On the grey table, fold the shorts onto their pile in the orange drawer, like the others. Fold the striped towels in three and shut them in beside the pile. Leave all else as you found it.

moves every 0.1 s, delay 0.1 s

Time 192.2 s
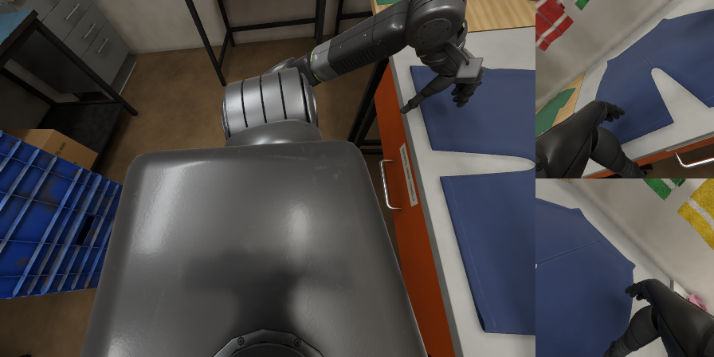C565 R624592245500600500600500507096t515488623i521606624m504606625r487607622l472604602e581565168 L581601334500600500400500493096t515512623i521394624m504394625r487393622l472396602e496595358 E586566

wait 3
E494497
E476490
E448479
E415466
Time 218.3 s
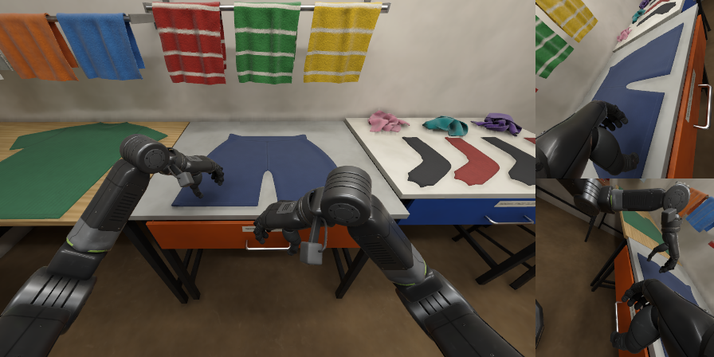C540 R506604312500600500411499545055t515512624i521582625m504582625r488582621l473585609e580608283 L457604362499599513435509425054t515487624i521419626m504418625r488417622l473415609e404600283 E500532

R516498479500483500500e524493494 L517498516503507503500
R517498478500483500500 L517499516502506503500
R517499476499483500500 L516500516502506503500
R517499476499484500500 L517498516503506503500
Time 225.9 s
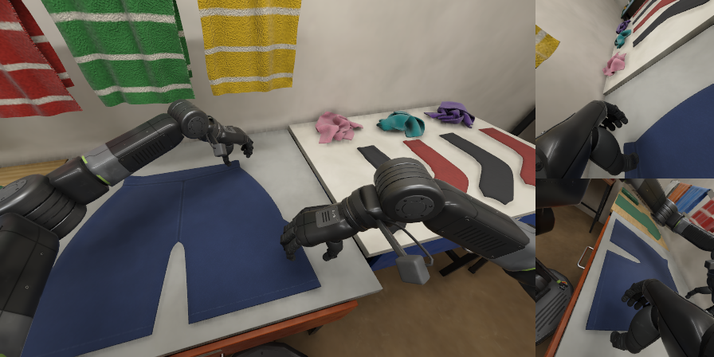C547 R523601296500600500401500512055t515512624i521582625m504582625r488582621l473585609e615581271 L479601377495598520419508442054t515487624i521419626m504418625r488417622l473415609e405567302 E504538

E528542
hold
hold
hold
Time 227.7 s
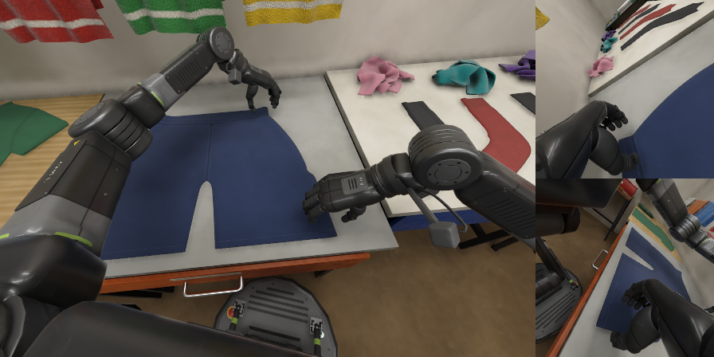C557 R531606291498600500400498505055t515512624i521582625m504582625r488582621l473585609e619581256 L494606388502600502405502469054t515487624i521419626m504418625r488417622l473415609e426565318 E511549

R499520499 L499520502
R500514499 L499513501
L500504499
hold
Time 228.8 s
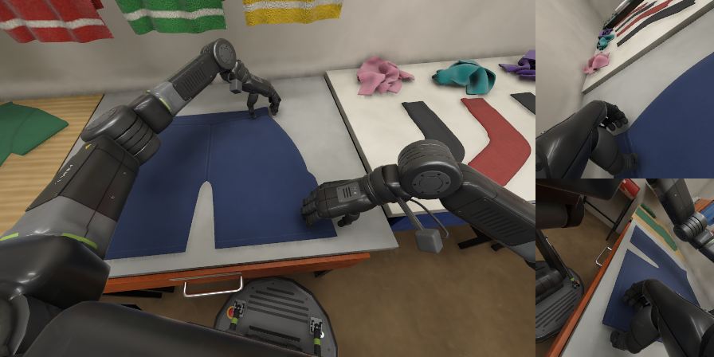C557 R530612291498600500400498504055t515512624i521582625m504582625r488582621l473585609e619585254 L494613388502600501405502470054t515487624i521419626m504418625r488417622l473415609e429569318 E511549

hold
R499501499 L500500499
R499503499 L500502499
R500504499 L500504499
R500503499 L499503499
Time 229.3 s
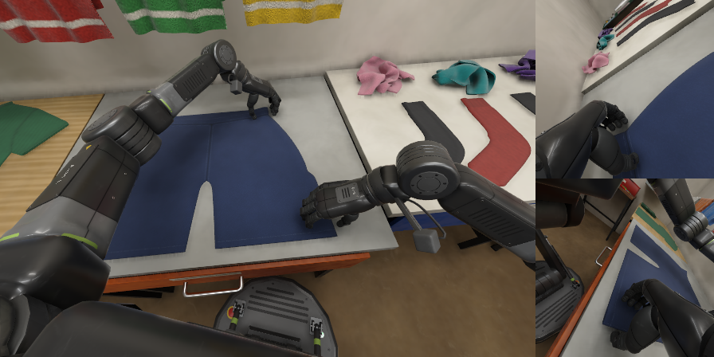C557 R530613291498600500400498504055t515512624i521582625m504582625r488582621l473585609e619585254 L494613388502600501405502470054t515487624i521419626m504418625r488417622l473415609e429569318 E511549

hold
L499501499
Ri500499500 Lt501501501
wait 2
R499500500t500505500i500495500m500495500r500495500l500496500 L498502499t501496500i500505500m500505500r500505500l500504500
R498501500 Lt500496500
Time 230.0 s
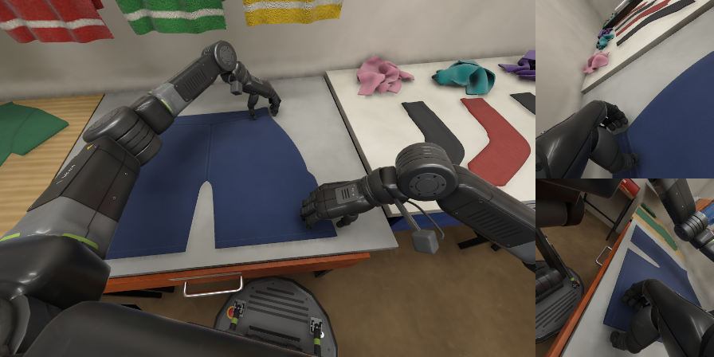C557 R530614291498600500400498504055t515512624i521582625m504582625r488582621l473585609e619586253 L494614389502600501405502470054t515488625i521419626m504418625r488417622l473415609e429569318 E511549

R497501499t500505500i500495500m500495500r500495500l500496500 L497502499t500496500i500505500m500505500r500505500l500504500
R498501499t500504500i500495500m500495500r500495500l499496500 L497502498t500496500i500506500m500505500r500505500l500504500
R498501499t500504500i500495500m500495500r500495500 L497502498t500496500i500506500m500505500r500505500l500504500
R498501499t500504500i500495500m500495500r500495500l500496500 L497502499t500496500i500506500m500505500r500505500l500504500
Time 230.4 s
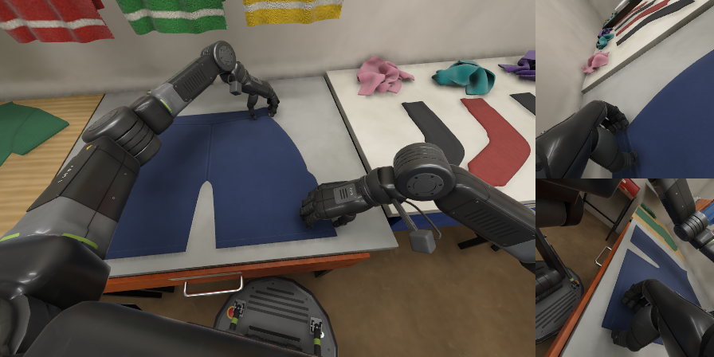C557 R529614291497600500400497504045t515517624i521577625m504577625r488576622l473579609e618586254 L493614389502600501405502470045t515484625i521425626m504424625r488423622l473421609e429569318 E511549

R498501499t500504500i500495500m500495500r500495500l500496500 L497502499t500495500i500506500m500505500r500505500l500504500
R498501499t500504500i500495500m500495500r500495500l500496500 L496502499t500495500i500506500m500505500r500505500l500504500
R498501499t500504500i500495500m500495500r500495500l500496500 Lt500495500i500506500m500505500r500505500l500504500
R498501499t500504500i500494500m500495500r500495500l500495500 L497502498t500494500i500506500m500505500r500505500l500504500
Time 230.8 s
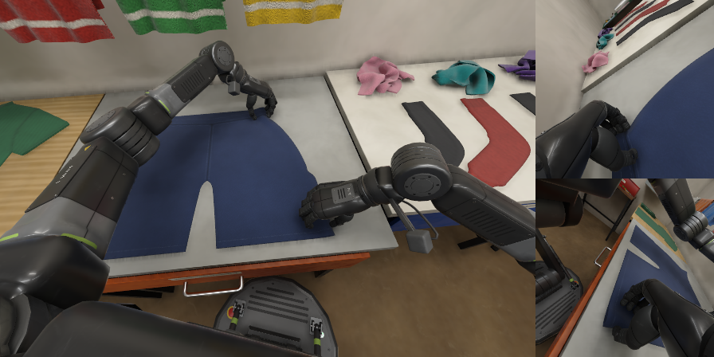C557 R528614291497600500400497504036t515521624i521572626m504572625r488569622l472574609e618586255 L492614388502600501405502470034t515480625i521433626m504431625r488430622l472426609e428569318 E511549

R498501499t500505500i500494500m500495500r500495500l500495500 L497503498t499494500i500506500m500505500r500505500l500504500
R498501499t500505500i500494500m500495500r500495500l500495500 L496503499t500494500i500507500m500506500r500505500l500505500
Rt500505500i500493500m500495500r500495500l500495500 L497503499t500493500i500507500m500506500r500505500l500505500
R499501500t500505500i500493500m500494500r500495500l500495500 L497503499t500493499i500507499m500506499r500505500l500506500
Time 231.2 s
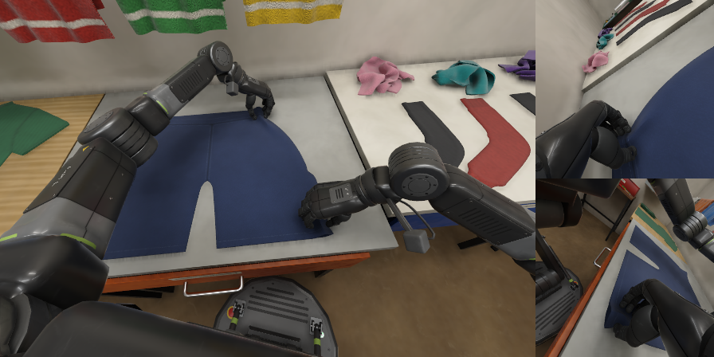C557 R527614291497600500400497504026t515526625i521567626m504567626r488563622l472568609e617587256 L491614388502600501405502470023t515476625i521440626m504437626r488436622l472431609e427570317 E511549

R498502500t500505500i500492499m500494500r500495500l500494500 L497503499t499492499i500508499m500506499r500505500l500506500
R498502499t500505500i500491499m500494500r500495500l500494500 L497503499t499493499i500507499m500505500r500506500l500506500
R499502499t500505500i500492499m500494500r500495500l500494500 L497502498i500506499m500504500r500506500l500506500
R499501499t500505500i500493500m500494500r500495500l500494500 L497502498t499494500i500506499m500505500r500506500l500506500
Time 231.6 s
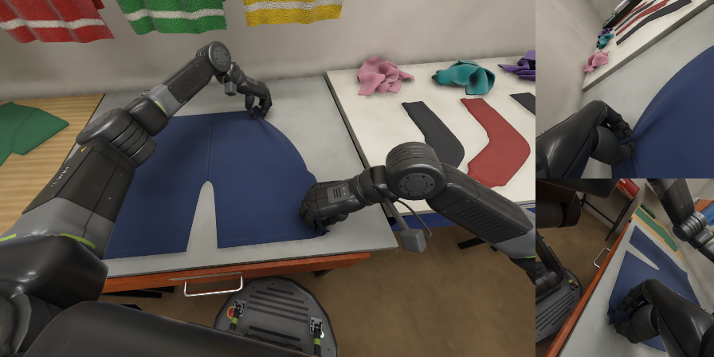C557 R526614291497600500400497504013t515532625i521560626m504560626r488557622l472561609e616587257 L490614388502600501405502470009t516470625i521448626m504444625r488442622l472439610e426570317 E511549

Rt500506500i500498500m500494500r500495500l500494500 Lt499494500m500505500r500506500l500506500
Rt500507499i500499499m500494499r500495500l500494500 Lt500498500m500505500r500506499l501506500
Rt500508499m500493499r500495500l500494500 Li499502499m500506499r500505499l501506500
Rt500505499i500496499m501498499r500497500 Lt500487497i499506498m500502499
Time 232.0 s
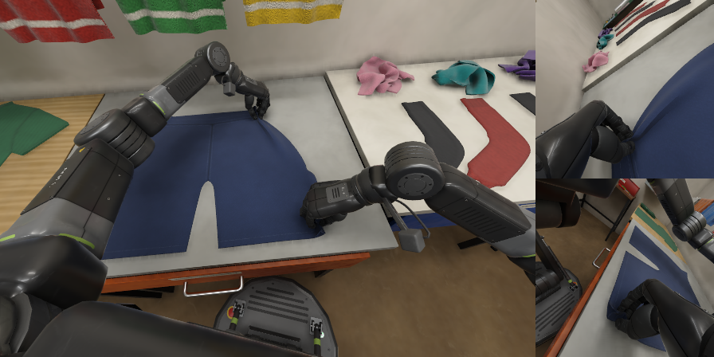C557 R526614291497600500400497504006t515535625i521557626m503555626r487551622l472554610e616587257 L490614388502600501405502470004t515469625i522451625m504449626r487450622l472446610e425570317 E511549

Rt502518494i499488497m501494497 Lt502472490i498514494m500505496
Rt504533485i499481493m501490495r500499499 Lt505459480i497521489m501509494
Rt506542477i498476489m501486493 Lt505457478i497523488m501511494
Rl500499500 Lt505458478
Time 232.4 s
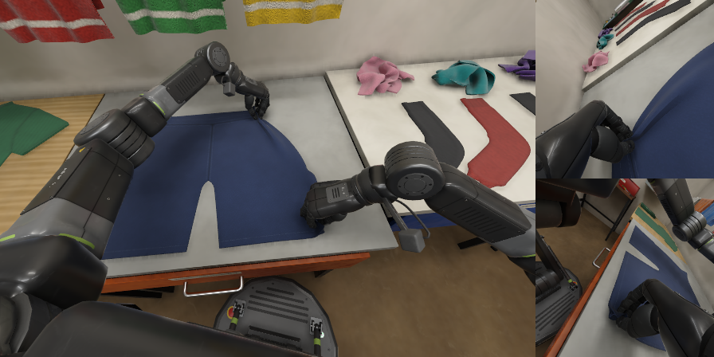C557 R526614291498600500400498504000t515539625i522555626m504554626r487548622l472550610e616587257 L490614388502600501405502470001t515467625i521451625m504450625r487452621l473451610e425570317 E511549

Rr500499500
hold
Lt505458477
R500501498t505538478i497476489m501485493
R497493498 L498496499501500501500
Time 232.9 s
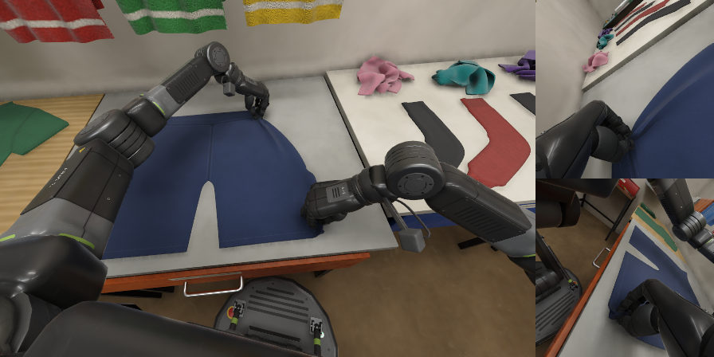C557 R526614291498600500400498504000t516541624i522555626m504554627r487548622l472549610e616587257 L490614388502600501405502470000t515466625i521450625m502451625r487453621l473451610e425570317 E511549

R495483498500500501500i497475488m502485492 L497490499503500501500e492493500
R492476499t505539478m504486493 L496485499505500501500
R492474498501500501500 L496483498505500501500
R491474498i497474488 L497484498505500501500
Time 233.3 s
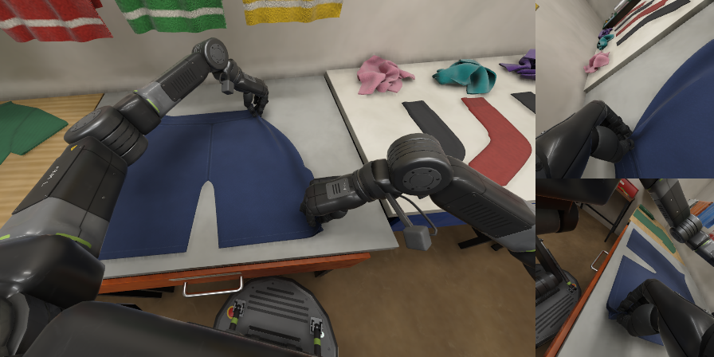C557 R524608291497600500400497504000t516542624i522555626m501552626r487547622l472549610e615585260 L489610387501600504404502470000t515465625i521450625m502451625r487453621l473451610e422568316 E511549

R490475498500500501500m503485492 L497486498504500501500
R489477499499499502500 L496488498504500501500
R488477499t504539477i497473487m503485492 L496488498504501500500
R488477498500499501500t504540477 L496489498504501499500
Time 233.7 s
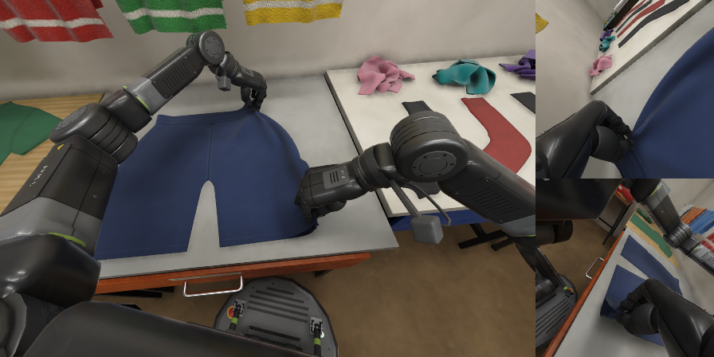C557 R520598291495600500400495504000t516542624i522555627m501551627r487547622l472549610e612581266 L487605387499599511404503471000t515465625i521450625m502451625r487453621l473451610e418566315 E511549

R487478498 L495489499504501499500
R486479498500499501500 L495489498504501499500t505458478
R485479498 L495490498504501499500
R485479498 L495491498504501499500
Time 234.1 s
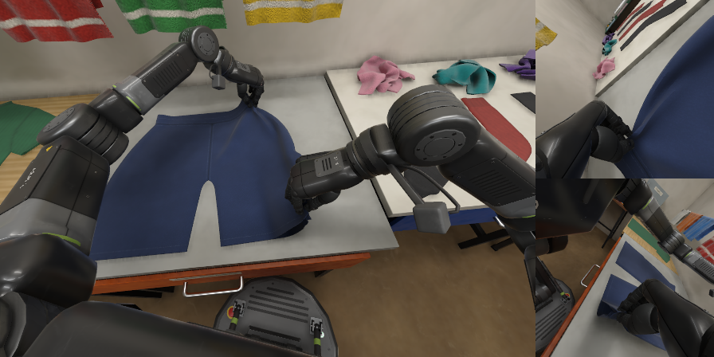C557 R514589290494600500400494502000t516543624i521555627m503552627r487547622l472549610e607577273 L486601387501599517404506472000t516465625i521450626m502451625r487453621l473451610e415565314 E511549

R484479498500499501500 L495491498504502499500i497525487m503511495
R483480498m502484491 L494491497504502498500
R482480498500499502500 L494491497504501498500m503511494
R481480498 L493492497504501499500
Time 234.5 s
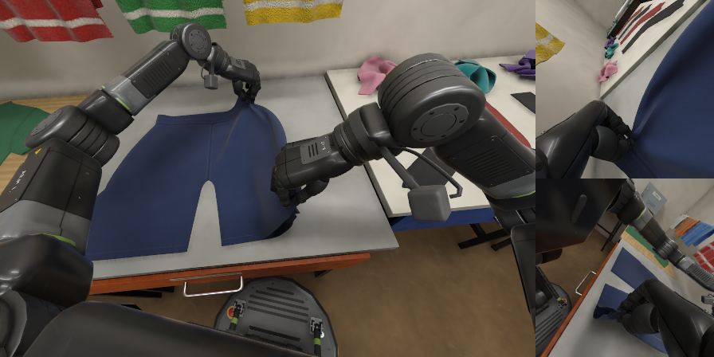C557 R507580290493600500400493501000t516543624i521555627m503552627r487547622l472549610e601572281 L483597387503597522404509475000t516465625i521450626m503451625r487453621l473451610e411565312 E511549

R481481498 L493493498504501499500
R480482497501499501500 L494494498503501499500t505457477
R479482497 L493494497503501499500
R478482497500499501500 L493494497504501499500
